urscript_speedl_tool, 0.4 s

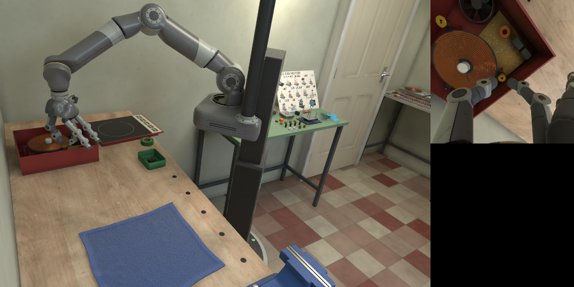R -522 630 1122, -1 100 0, 97 1 -23, 20, tips 0 -22 176, 30 126 155, 0 21 178, -30 126 155. Base. Camera 1615, 5 46 89, 99 -12 0

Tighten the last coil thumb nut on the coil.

speedl(in_tool([0.002, -0.002, 0.016, -0.02, 0.01, -0.63]), a=5)
rq_move(221)
set_thumb([0.000, 0.000, 0.000])
set_index([0.000, 0.000, 0.000])
set_middle([0.000, 0.000, 0.000])
set_ring([0.000, 0.000, 0.000])
set_base([0.000, 0.000, 0.000])
